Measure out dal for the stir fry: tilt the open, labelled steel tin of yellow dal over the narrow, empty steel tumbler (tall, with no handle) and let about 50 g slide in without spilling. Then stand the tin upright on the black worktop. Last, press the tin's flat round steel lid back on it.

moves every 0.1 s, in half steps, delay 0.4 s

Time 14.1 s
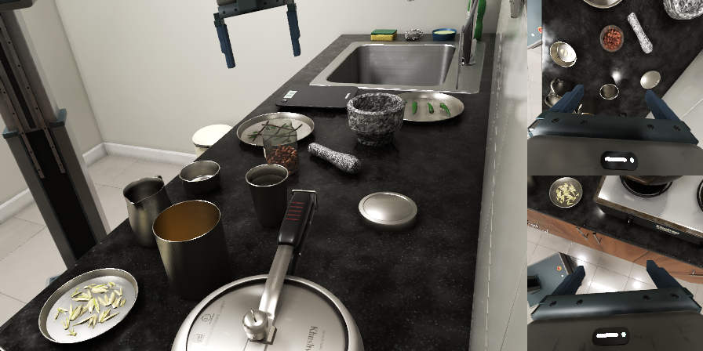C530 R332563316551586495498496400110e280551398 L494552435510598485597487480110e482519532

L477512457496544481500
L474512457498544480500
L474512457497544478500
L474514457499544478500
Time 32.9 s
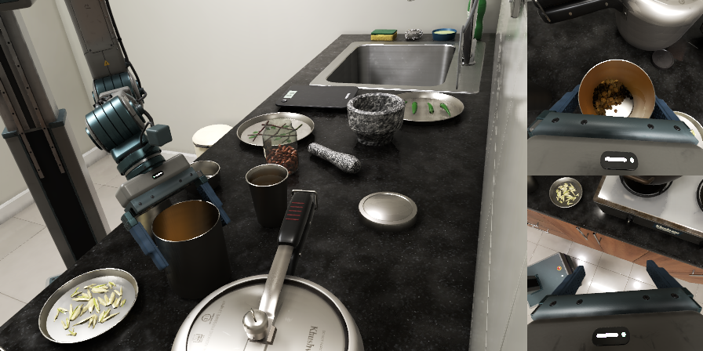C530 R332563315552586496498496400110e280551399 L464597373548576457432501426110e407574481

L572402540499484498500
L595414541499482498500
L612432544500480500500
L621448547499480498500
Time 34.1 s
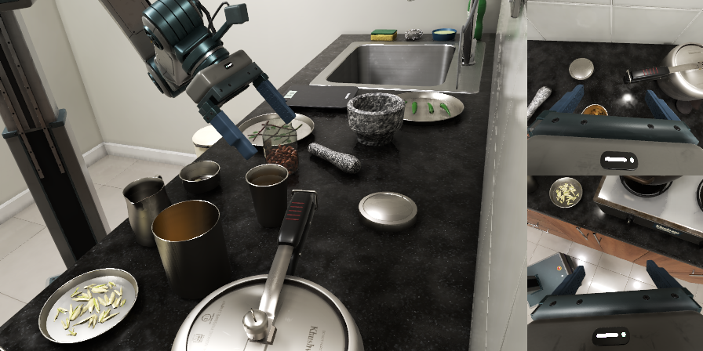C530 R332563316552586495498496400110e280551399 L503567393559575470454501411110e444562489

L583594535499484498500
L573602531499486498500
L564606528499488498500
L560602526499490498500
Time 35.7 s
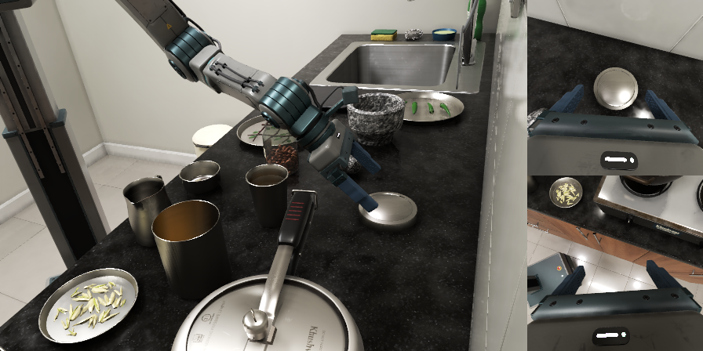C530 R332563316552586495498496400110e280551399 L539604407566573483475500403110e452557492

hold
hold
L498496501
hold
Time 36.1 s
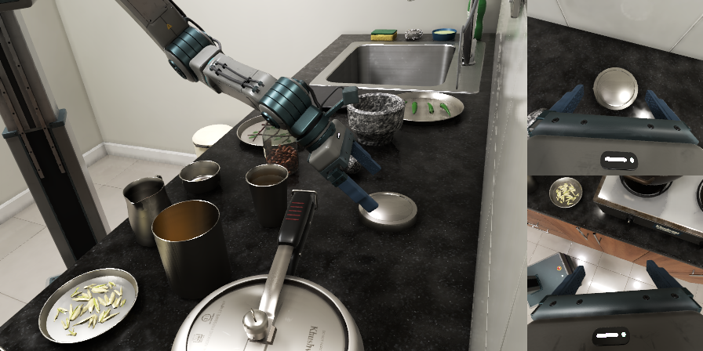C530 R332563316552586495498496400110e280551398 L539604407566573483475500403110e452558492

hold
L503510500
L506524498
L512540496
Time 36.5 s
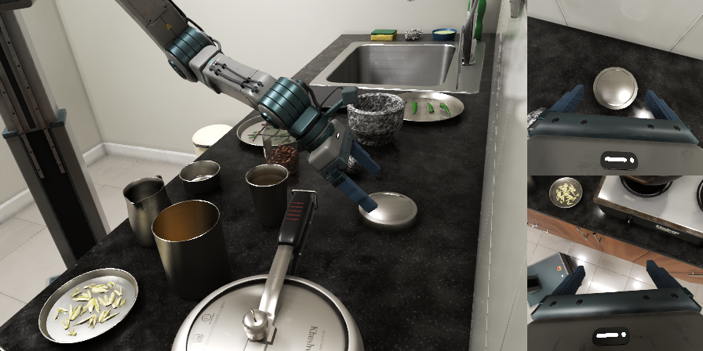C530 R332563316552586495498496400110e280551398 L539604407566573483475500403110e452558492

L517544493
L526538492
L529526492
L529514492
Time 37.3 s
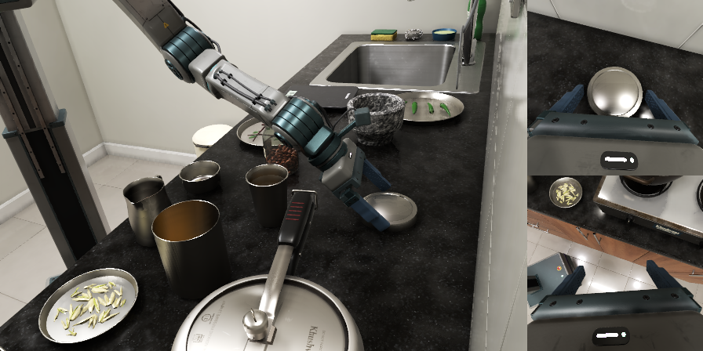C530 R332563315552586495498496400110e280551399 L545614405566573483475500403110e453555484

L500494503500500500460
L500496503500500500460
L500496503500500500460
L497496502500500500460
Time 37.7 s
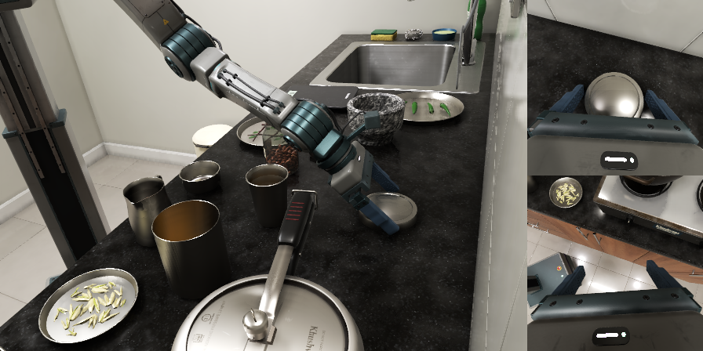C530 R332563316552586495498496400110e280551399 L547614404566573483475500403110e453553481

L497496502500500500490
L497496502500500500490
L498496501500500500490
hold
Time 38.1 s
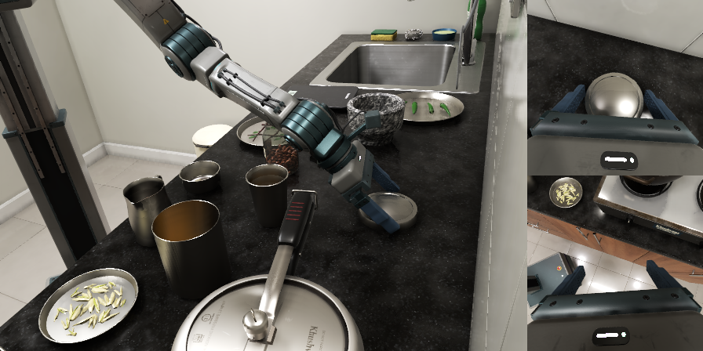C530 R332563316552586495498496400110e280551399 L547614404566573483475500403105e454553481

hold
hold
hold
hold
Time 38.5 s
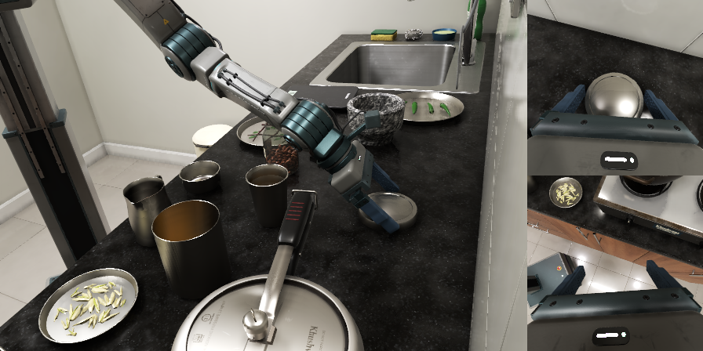C530 R332563316552586495498496400110e280551398 L547614404566574483475500403105e454553481

L496476501
L490452500
L474420494500504500500
L454400491500506500500
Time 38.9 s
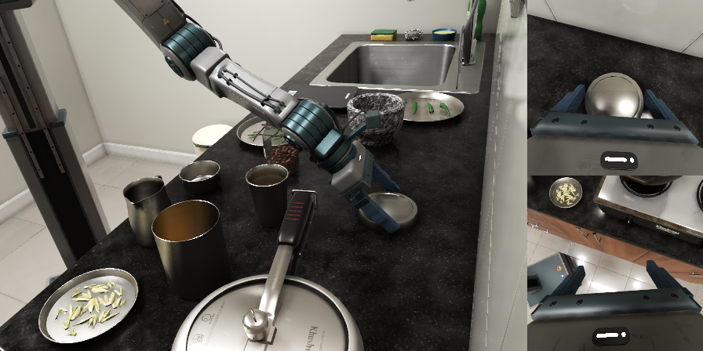C530 R332563316552586495498496400110e280551399 L547614404566574483475500403105e454553481

L439386487500510500500
L432382487500510500500
L428382485500510500500
L424386483500512500500
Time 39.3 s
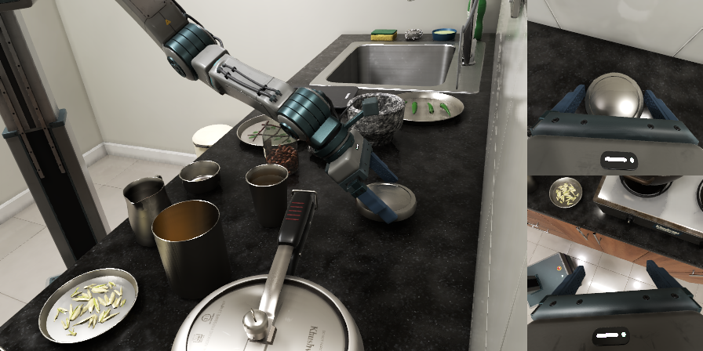C530 R332563315552586496498496400110e280551399 L544604403565574482473500404105e454555486

L417392480500512500500
L409400478500514500500
L397412475500516500500
L388424473500518500500
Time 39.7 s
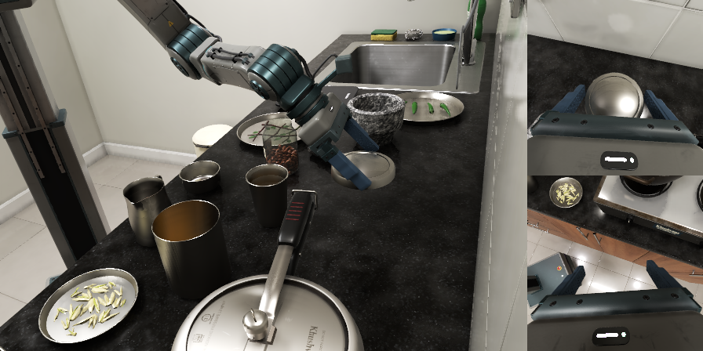C530 R332563316552586496498496400110e280551398 L532585400564573478467500405105e454556492

L379440470500518500500
L373454469500518500500
L369470467500520500500
L367482467500520500500
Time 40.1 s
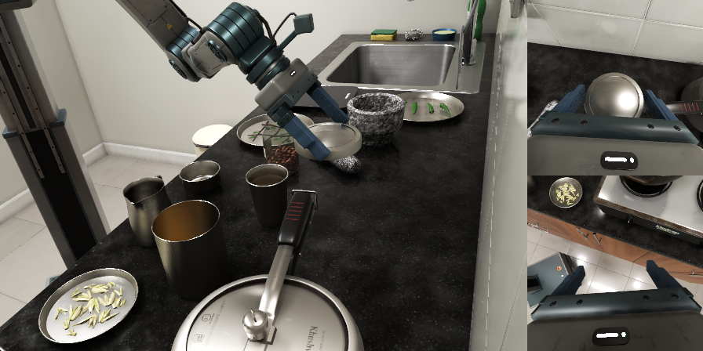C530 R332563316552586496498496400110e280551398 L516570396562573472459500409105e451558492

L367496467500520500500
L368510468500520500500
L370526469500520500500
L376540470500520500500
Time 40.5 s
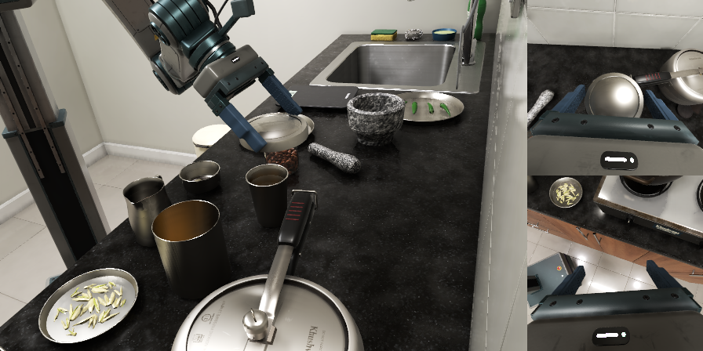C530 R332563315552586496498496400110e280551398 L495564391559573466449500414105e439565487

L383554472500518500500
L394560474500516500500
L414554482500512500500
L438538488498510501500
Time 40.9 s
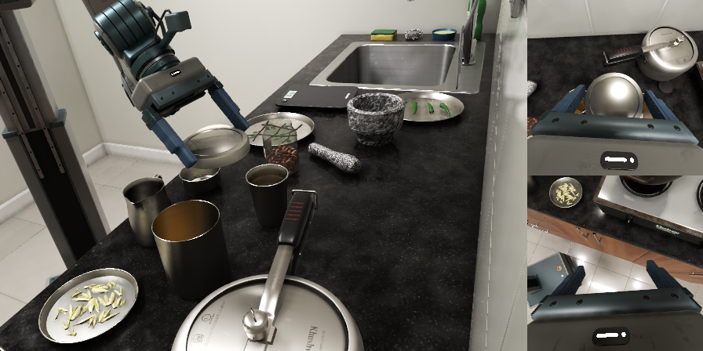C530 R332563315552586496498496400110e280551398 L473568385554573459439501420105e420572483

L464522494
hold
hold
hold
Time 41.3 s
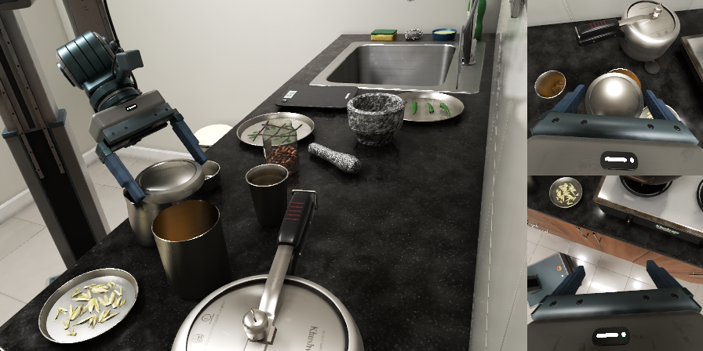C530 R331563315552586496498496400110e280551398 L457577381551573455433501426105e402575483

hold
hold
hold
hold
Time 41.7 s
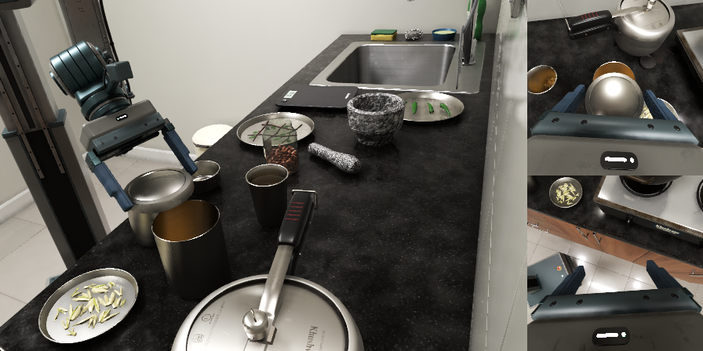C530 R332563315552586496498496400110e280551398 L455578380550573454432500427105e400576483

L502498503
hold
L502498503
hold
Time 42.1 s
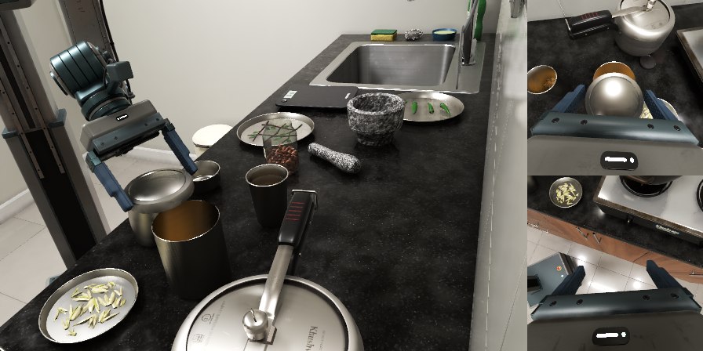C530 R332563315552586495498496400110e280551398 L455578380550573454432500427105e400576483

hold
L511502492498500497500
L525508480494500492500
L540516467489500488500
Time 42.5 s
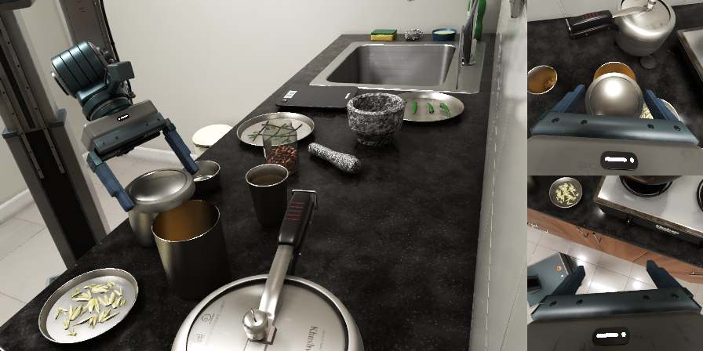C530 R332563315552586496498496400110e280551398 L456579381550573454432500426105e400576484

L546520461488500486500
L537520469489502488500
L523518481
L510514493495500496500
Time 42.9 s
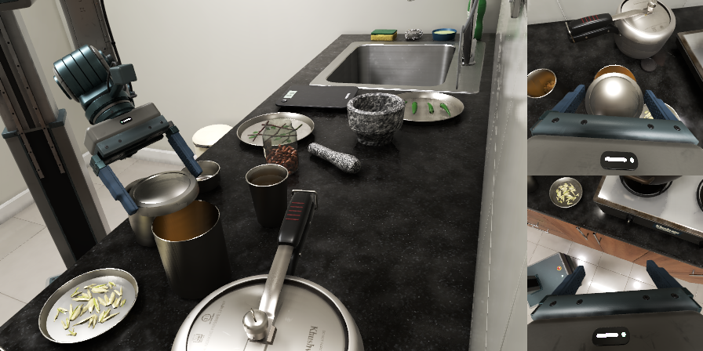C530 R331563315552586495498496400110e280551398 L459580378553570452432501426105e402575483

L503510498
L503506498500500500500
L507506495502500503500
L508506494509500509500
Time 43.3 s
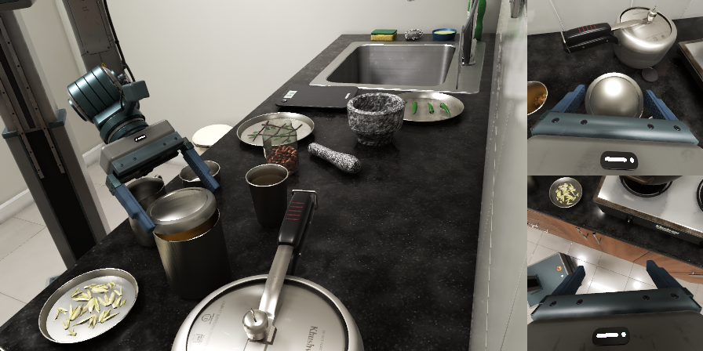C530 R332563315552586496498496400110e280551398 L464584373556565449432501427105e404575483

L506510498512500514500
L503512500512500514500
L500510503510500510500
L500506503
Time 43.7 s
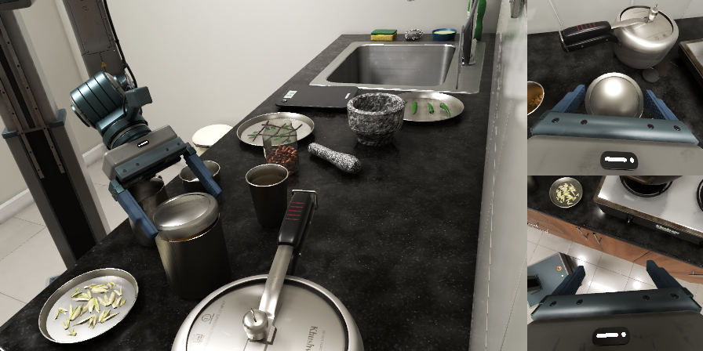C530 R331563316552586495498496400110e280551399 L465585372555567450432500427105e405575482

hold
hold
hold
hold
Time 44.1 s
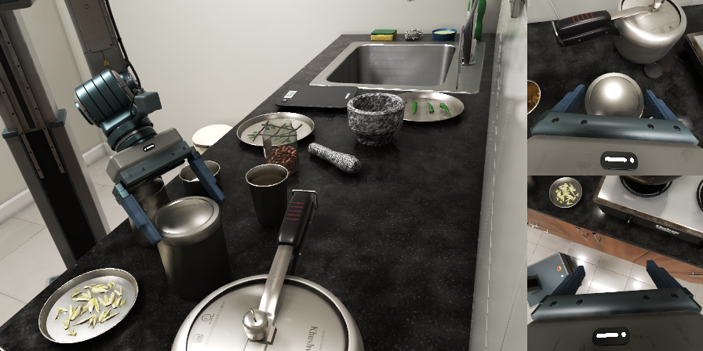C530 R332563315552586496498496400110e280551398 L465588372550573454432501427105e408573479

L502500503
L503504505
L503510505
L504512502
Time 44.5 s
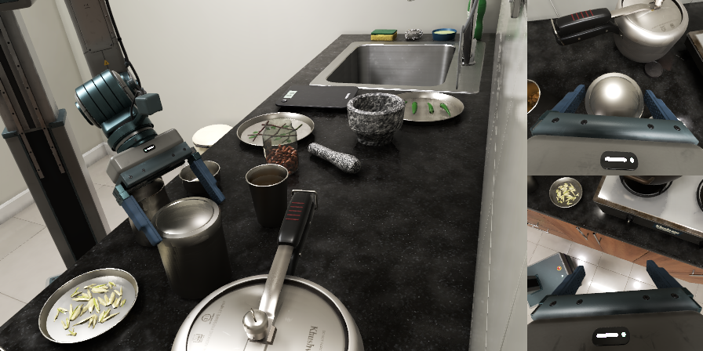C530 R332563315552586496498496400110e280551399 L465588372550573454432501427105e408573479

L504514502
L504520502
L504524499
L504530499
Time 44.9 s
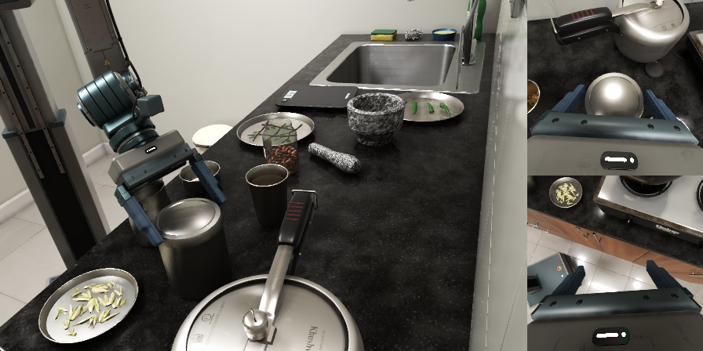C530 R331563316552585495498496400110e280551398 L465588372550573454432500427105e409573480

L506534498504500502500
L506538498
hold
hold
